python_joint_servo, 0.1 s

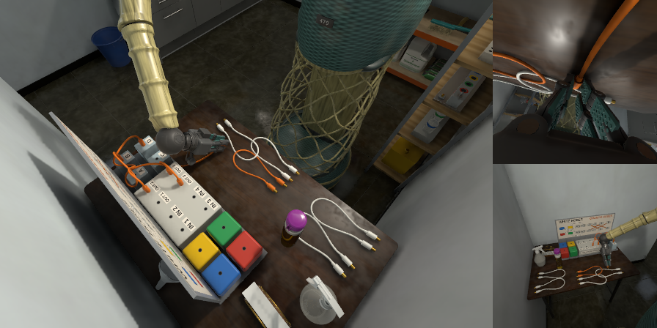R joints 98 27 46 90 141 76 -133, 618 -117 30, -69 13 -71, -19 -98 0, 14. Torso joints 661. Base. Camera 951 336 801, -36 -35 -86, -65 76 -4
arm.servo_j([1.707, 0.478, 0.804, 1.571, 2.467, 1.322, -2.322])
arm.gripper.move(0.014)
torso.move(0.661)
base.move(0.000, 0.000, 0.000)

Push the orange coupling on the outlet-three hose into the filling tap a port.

arm.servo_j([1.767, 0.487, 0.789, 1.623, 2.456, 1.297, -2.303])
arm.gripper.move(0.000)
